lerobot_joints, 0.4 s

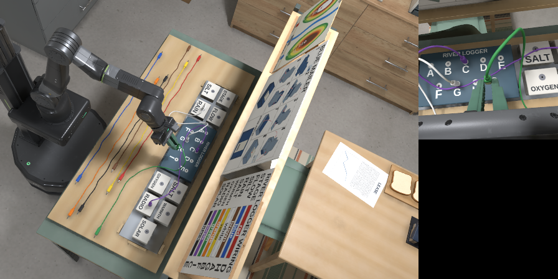R joints -6 26 72 -5 48 10, 681 -21 154, 56 -2 -83, -3 -100 0, 11. Torso joints 305. Base. Camera 859 -644 1667, -4 43 -90, 90 41 16
{"j1.pos": -5.5, "j2.pos": 25.8, "j3.pos": 72.3, "j4.pos": -5.5, "j5.pos": 48.3, "j6.pos": 10.0, "grip.pos": 10, "t1.pos": 304.9, "forward.pos": 0.0, "left.pos": 0.0, "turn_left.pos": 0.0}

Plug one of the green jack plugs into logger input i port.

{"j1.pos": -3.5, "j2.pos": 29.3, "j3.pos": 76.0, "j4.pos": -3.3, "j5.pos": 40.0, "j6.pos": 6.1, "grip.pos": 0, "t1.pos": 304.9, "forward.pos": 0.0, "left.pos": 0.0, "turn_left.pos": 0.0}
